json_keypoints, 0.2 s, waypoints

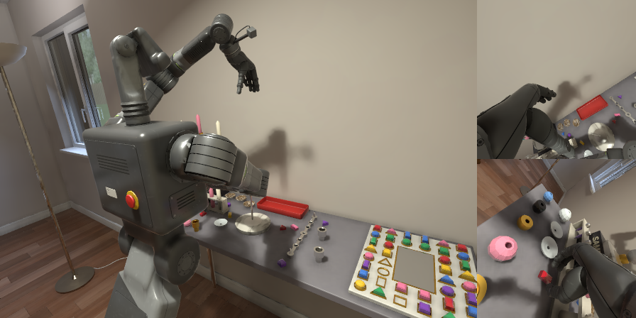R 384 243 39, 27 -3 -96, 9 100 0, 32, tips 15 24 124, 23 70 125, 6 70 125, -10 40 66, -21 39 60. L 420 -64 591, 0 0 -100, -100 0 0, 96, tips 15 12 123, 21 -106 124, 4 -106 125, -13 -107 122, -28 -104 102. Base. Camera -361 -580 608, 76 58 -29, 58 -81 -9
{"right": {"points": [350.9, 246.0, 154.5, 381.4, 217.4, 39.1, 386.1, 268.7, 39.1], "thumb": [14.8, 23.5, 124.3], "index": [23.5, 69.9, 125.2], "middle": [6.1, 70.2, 125.0], "ring": [-9.9, 40.2, 66.1], "little": [-20.9, 39.1, 59.6]}, "left": {"points": [420.3, -63.5, 711.1, 362.2, -63.6, 591.1, 478.2, -63.5, 591.0], "thumb": [15.1, 12.0, 123.1], "index": [21.1, -105.7, 124.2], "middle": [4.0, -106.2, 125.3], "ring": [-12.5, -106.9, 121.6], "little": [-28.1, -104.4, 102.2]}, "base": [0.0, 0.0, 0.000]}

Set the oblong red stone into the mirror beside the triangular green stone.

{"right": {"points": [350.2, 245.1, 153.3, 380.7, 216.2, 38.0, 385.5, 267.8, 37.9], "thumb": [14.9, 23.0, 124.3], "index": [23.4, 69.4, 125.2], "middle": [6.4, 70.6, 125.0], "ring": [-9.9, 40.3, 65.9], "little": [-21.4, 39.1, 58.9]}, "base": [0.1, 0.1, 0.000]}
